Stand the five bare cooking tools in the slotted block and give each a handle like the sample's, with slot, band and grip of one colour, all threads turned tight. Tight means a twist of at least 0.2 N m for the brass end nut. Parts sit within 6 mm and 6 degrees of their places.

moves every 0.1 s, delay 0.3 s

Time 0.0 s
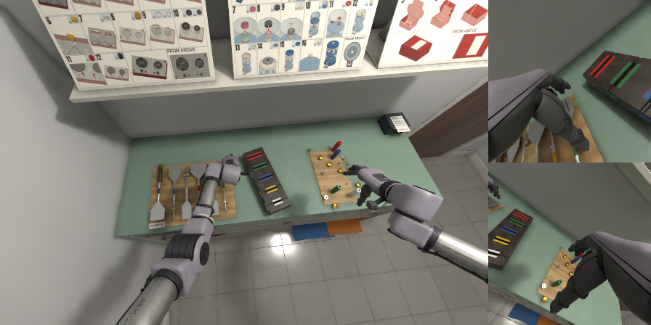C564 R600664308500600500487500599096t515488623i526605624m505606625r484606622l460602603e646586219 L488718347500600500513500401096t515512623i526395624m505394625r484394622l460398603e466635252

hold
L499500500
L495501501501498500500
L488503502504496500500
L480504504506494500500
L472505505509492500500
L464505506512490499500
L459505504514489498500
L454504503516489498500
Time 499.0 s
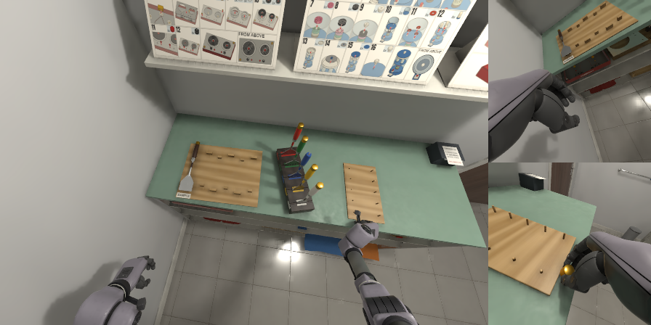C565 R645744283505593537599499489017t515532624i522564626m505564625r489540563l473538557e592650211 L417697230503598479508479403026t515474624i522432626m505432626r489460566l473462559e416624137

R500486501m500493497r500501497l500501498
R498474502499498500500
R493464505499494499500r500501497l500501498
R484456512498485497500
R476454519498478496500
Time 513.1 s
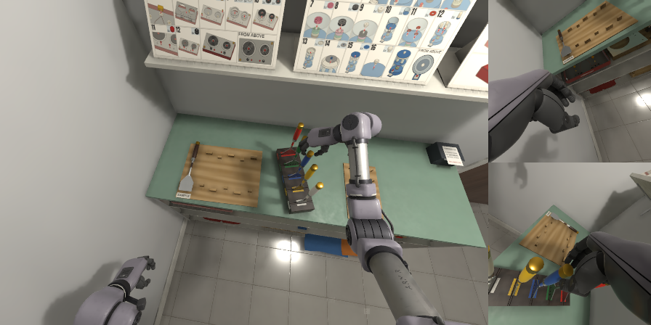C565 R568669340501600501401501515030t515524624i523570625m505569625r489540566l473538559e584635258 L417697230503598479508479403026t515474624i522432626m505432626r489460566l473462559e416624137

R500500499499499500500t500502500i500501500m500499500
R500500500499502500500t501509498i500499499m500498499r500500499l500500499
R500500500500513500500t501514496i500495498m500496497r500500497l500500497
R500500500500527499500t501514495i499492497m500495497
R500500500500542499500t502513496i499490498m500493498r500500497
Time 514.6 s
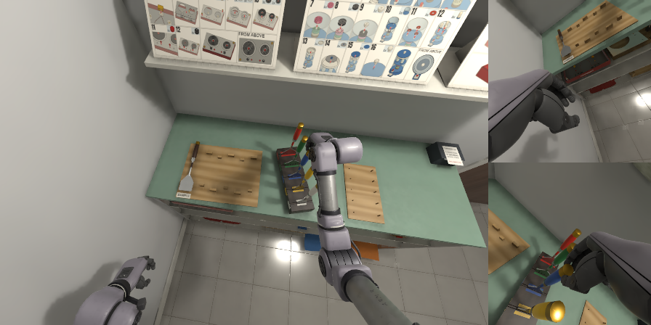C565 R568668340499600499504501600015t514531624i522564625m505561624r488541558l473539553e567649241 L417696230503598479508479403026t515474624i522432626m505432626r489460566l473462559e416624137

R499500501499559498500
R499500501499559499500
R500500500500556499500
R500500500499548499500
R500500500499537499500
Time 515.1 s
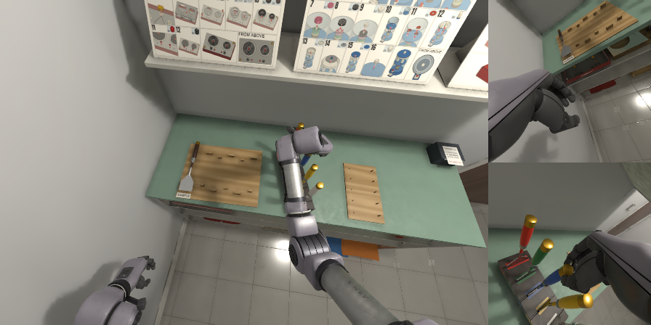C565 R568669340499600500589501546016t515531624i522564625m505560624r488542556l472539551e546644248 L417697230503598479508479403026t515474624i522432626m505432626r489460566l473462559e416624137

R501499500499520499500
hold
Rt503509497i499494498m500499499r500501500l500501499
hold
R500500500t502507498i500495499m500499500
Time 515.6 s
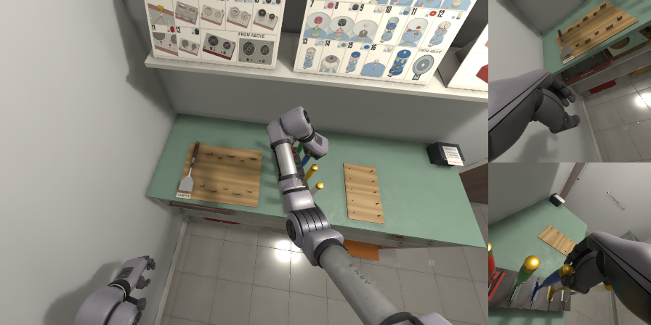C565 R568669340500600500599500483015t515531624i522564625m505560624r488542556l472539551e543633263 L417697230503598479508479403026t515474624i522432626m505432626r489460566l473462559e416624137

R499500499t500502500i500498500m500499500l500500501
R499500499500499500500t499500500i500499500r500499500l500499501
R499500499t499499500i500500499m500500499
R500500499500497500500i500501500m500501500
R500500500500487500500t500499500m500502500
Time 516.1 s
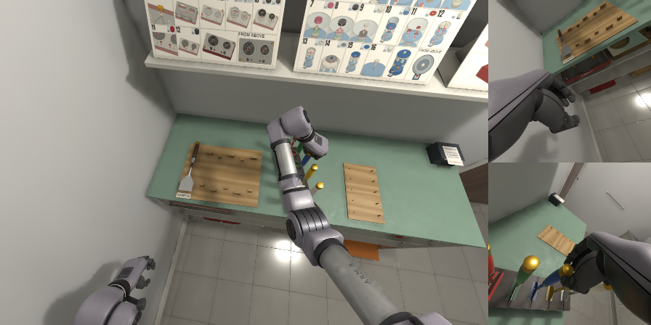C565 R568669340500600500599500483017t515530624i522565625m505561625r488543556l472540551e543633264 L417697230503598479508479403026t515474624i522432626m505432626r489460566l473462559e416624137

R500500501500474501500t500498500i500503500m500503500
R500501501500459501500t500495500i500505500m500506500r500499503l500499502
R500501500500449500500i500504500m500506501r500499505l500499504
R500500499500444499500m500505501r500499508l500499505
R500500499501443499500t501499500l500499505
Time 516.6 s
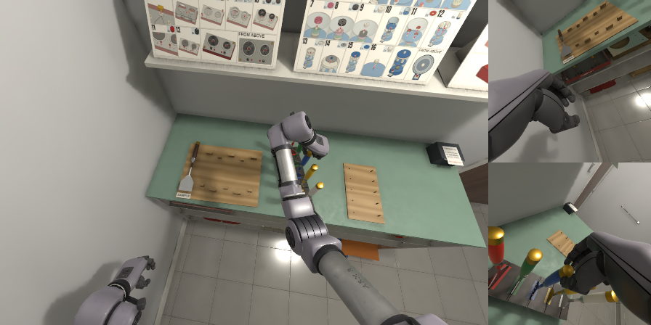C565 R568668340499600500599501511022t514528624i522567625m505564624r488542556l472539551e543637259 L417697230503598479508479403026t515474624i522432626m505432626r489460566l473462559e416624137

R500500500501443500500r500499505l500499504
R501500499500442501500
R501499500500442501500l500500502
R500499500501442501500r500500501
R500499500500442501500
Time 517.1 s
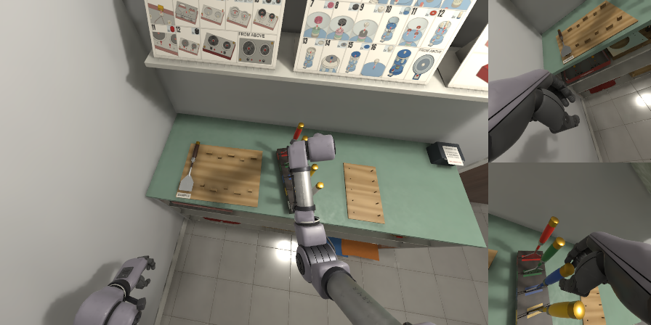C565 R567669340501600499543500590030t515524624i523570625m505569625r489540565l473538558e551648243 L417696230503598479508479403026t515474624i522432626m505432626r489460566l473462559e416624137

R500500499500442501500
R501499500500441501500
R501500499499441502500
R501499500499442502500
R501499500499445501500t500501500i500498500m500498500
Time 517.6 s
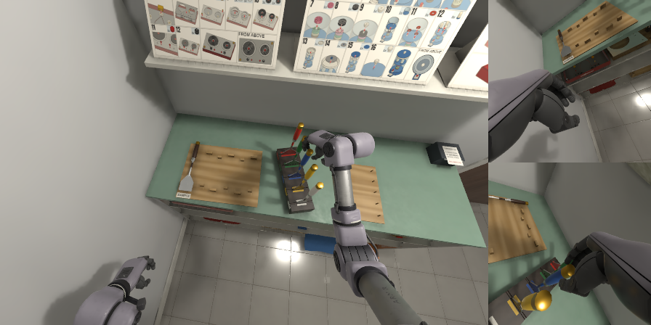C565 R567669340502600500443501582030t515524624i523570625m505569625r489540566l473538560e577646243 L417697230503598479508479403026t515474624i522432626m505432626r489460566l473462559e416624137

R501499500499453501500t500504500i500495500m500495500
R500498500499464501500
R500499499499480501500t500504500i500495500m500495500
R500499500499492500500t500504500i500495500m500495500
Rm500496500
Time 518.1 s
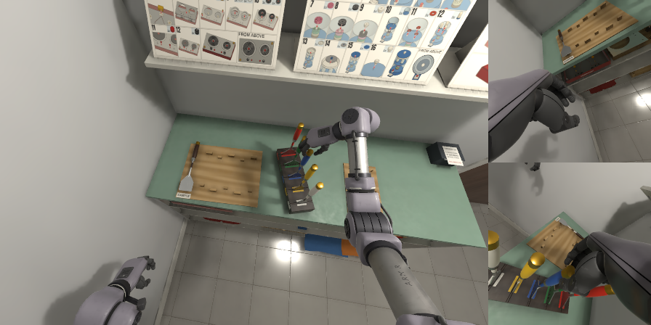C565 R568669340500600501400500501025t515526624i522567625m505566625r489540566l473538560e583633262 L417697230503598479508479403026t515474624i522432626m505432626r489460566l473462559e416624137

R500500500499502500500t499500500i500499500m500499500
R500500500500514500500t500506498i500497498m500498498r500500499l500500499
R500501500500527500500t501513496i500495498m500495497r500500497l500500497
R500501499500541500500t502516495i499493498m500493497
R500500500500552500500m500494498r500500497
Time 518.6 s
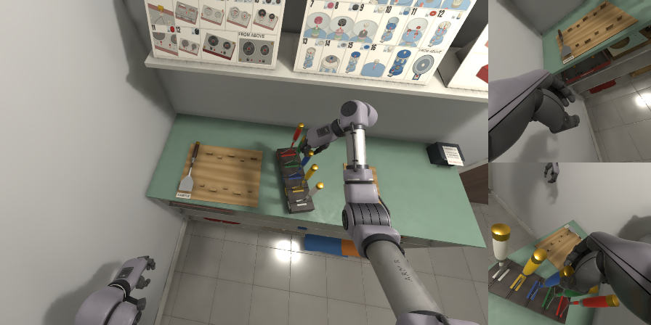C565 R568668340500600500400500492020t515528625i522563626m505563626r489540566l473538560e580629267 L417697230503598479508479403026t515474624i522432626m505432626r489460566l473462559e416624137

R499500499500557500500t503514496i499492498r500500497l500500498
R499500500501559500500m500494498l500500498
R499500500501557500500r500500497l500500498
R499500501501558500500r500500497l500500498
R500500501501559500500
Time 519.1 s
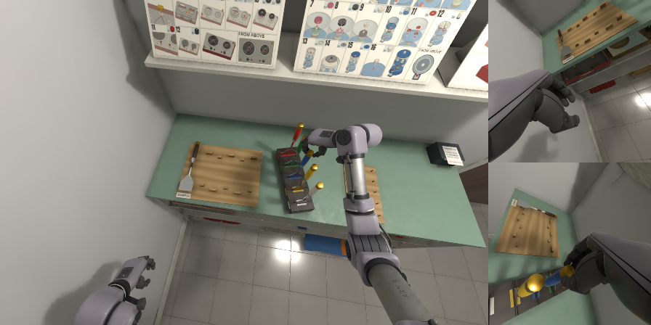C565 R568669339501600499428501569017t514530624i522563625m505562625r489540562l473538556e584641250 L417697230503598479508479403026t515474624i522432626m505432626r489460566l473462559e416624137

R500500501500559499500r500501497l500501498
R500500500499558499500
R499500500499559499500
R499500501500559498500r500501499l500501498
R499500501499558498500
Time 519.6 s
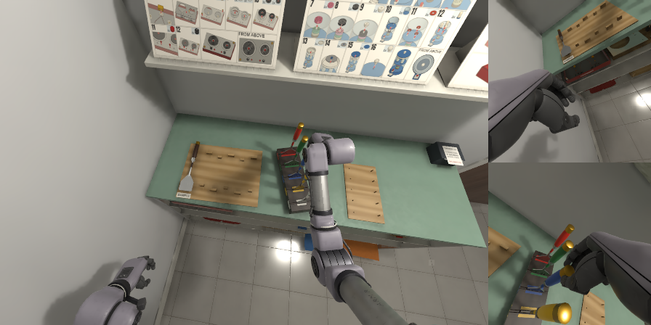C565 R568669340499600500524501597017t515530624i522563625m505561625r488540558l473538553e562649240 L417697230503598479508479403026t515474624i522432626m505432626r489460566l473462559e416624137

R500500501499558499500
R500500501499556499500r500502499l500501499
R500500500499547499500
R500500499499536499500
R500500499499520499500
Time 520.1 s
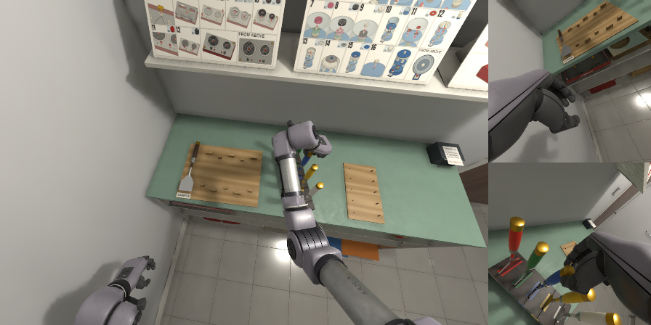C565 R568669340499600500596501526017t515530624i522563625m505561625r488542556l472539551e545642252 L417697230503598479508479403026t515474624i522432626m505432626r489460566l473462559e416624137

R500500500499507500500
hold
hold
R500500500500499500500t502511497i499494498m500496498
Rt501504499i500498499m500499499
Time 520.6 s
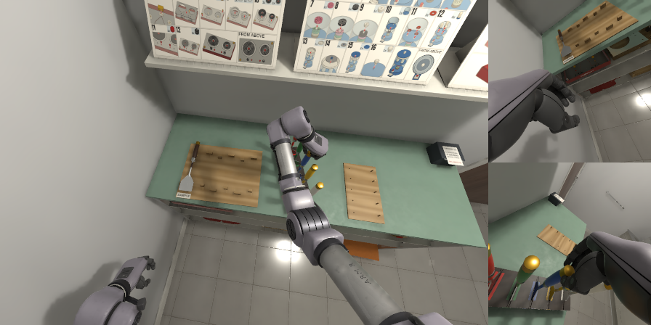C565 R568669340500600500598500483017t515530624i522563625m505561625r488543555l472540550e544633264 L417697230503598479508479403026t515474624i522432626m505432626r489460566l473462559e416624137

R499500500500499500500t500499500i500501500m500501500
R499500500500497500500
R500500500500487500500t500499500i500501500m500501500
R500500500500474500500t500499500i500501500m500501500
R500501499500459500500t500497500i500503500m500503500
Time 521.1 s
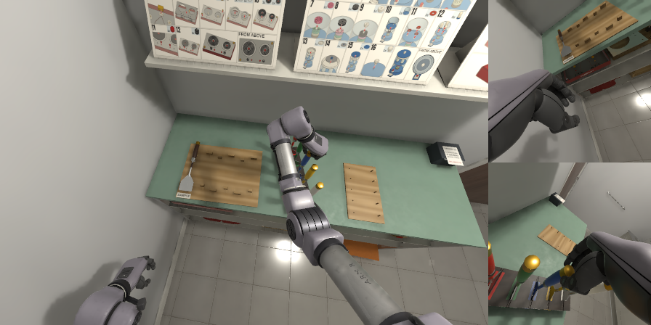C565 R568669340500600500599500484019t515529624i522564625m505562625r488543555l472540550e544633264 L417697230503598479508479403026t515474624i522432626m505432626r489460566l473462559e416624137

R500500499500448500500t500495500i501505500m500506500r500499503l500499503
R500500499500444500500m500506500r500499505l501498505
R500500500500443500500t500498500r500499505l501497506
R500500500501443500500r500499505l500498505
R500500499501443501500r500499505l500500504
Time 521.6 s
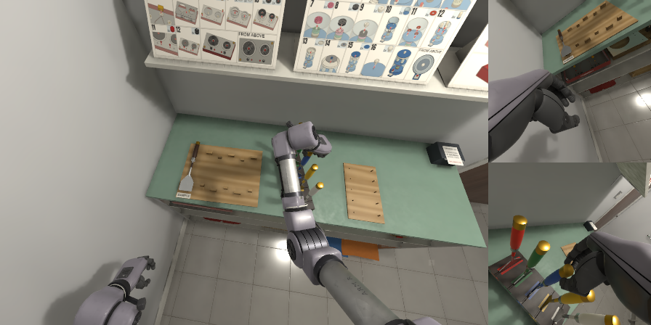C565 R568669340500600499587501549027t515525624i522568625m505567625r488543557l472540552e544642252 L417696230503598479508479403026t515474624i522432626m505432626r489460566l473462559e416624137

R500500499501442501500r500499504
R500499500500441501500r500499503l500500502
R500499500500442501500r500499502
R501499500500443501500
R501500499500442501500
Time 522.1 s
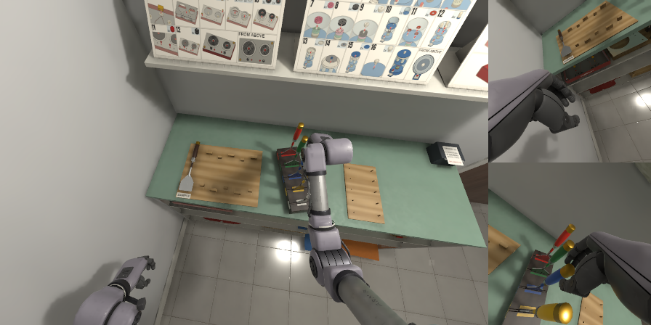C565 R567669340501600500501500600031t515524624i523570625m505570625r489541564l473538559e561649240 L417696230503598479508479403026t515474624i522432626m505432626r489460566l473462559e416624137

R501499500499442501500
R501499500499442502500
R501499500499444502500i500498500m500499500
R501499500499453501500t500504500i500495500m500496500
R500498500499464501500t500508500m500492500
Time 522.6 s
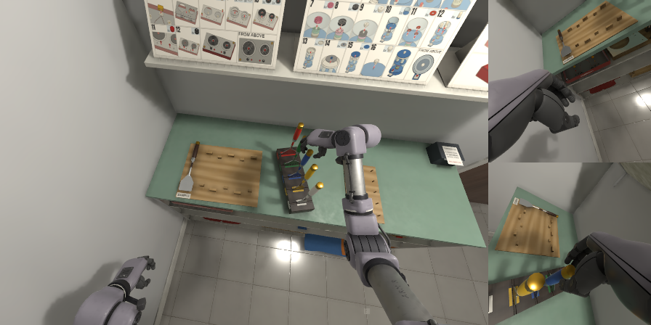C565 R567669340502600501414501551031t515524624i523570625m505570625r489540566l473537560e583641250 L417697230503598479508479403026t515474624i522432626m505432626r489460566l473462559e416624137

R500498499499480501500t500509500i500495500m500496500
Rt500503500i500495500m500496500
R500500499499499500500i500499500m500499500
R500500500499502500500t501505499i500497499m500495499r500500499l500500499
R500500501499513500500t501512496i500495498m500494497r500500497l500500497
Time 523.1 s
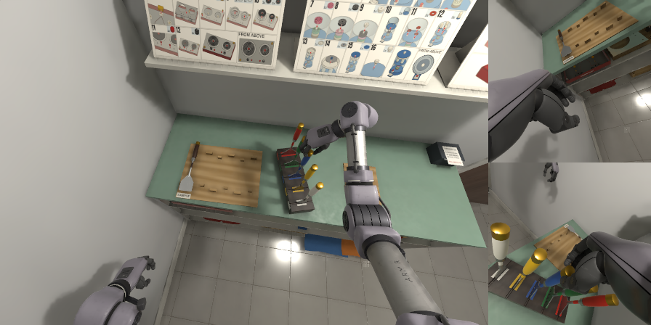C565 R568669339500600501401500489019t515530624i522564625m505565625r489540566l473537560e581630266 L417697230503598479508479403026t515474624i522432626m505432626r489460566l473462559e416624137

R500501500500526499500t501514496i500494498m500493497
R500501499500541499500t501515496i499493498m500491497r500500497
R500500500500552500500r500500497l500500498
R499500500500557501500l500500498
R499501500501557500500t502514496i500495499r500500497l500500498
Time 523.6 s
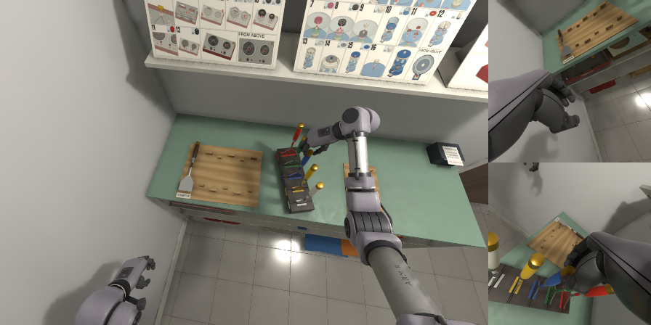C565 R568669339501600500401501515016t515531624i522562625m505564625r489540563l473537557e583633263 L417697230503598479508479403026t515474624i522432626m505432626r489460566l473462559e416624137

R499501500501558500500r500501497l500500498
R499501500501559500500
R500501500500559500500r500501497l500501498
R500501500500559499500
R500501500500558498500
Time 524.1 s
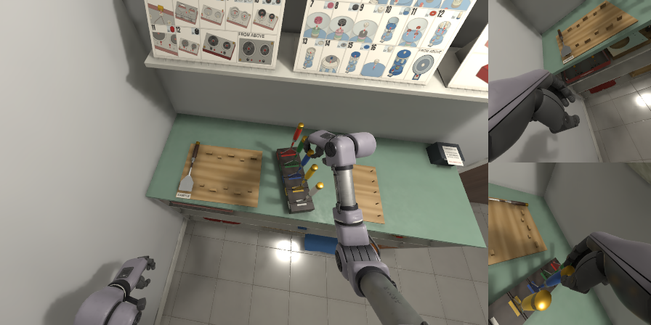C565 R568669340500600500462500592016t515531624i522561625m505563625r488541559l473537554e578646244 L417697230503598479508479403026t515474624i522432626m505432626r489460566l473462559e416624137

R499501500499559499500r500501499l500501499
R499501501499558499500
R500501501499559499500
R500501500499558499500r500501500l500501499
R500501500499557499500
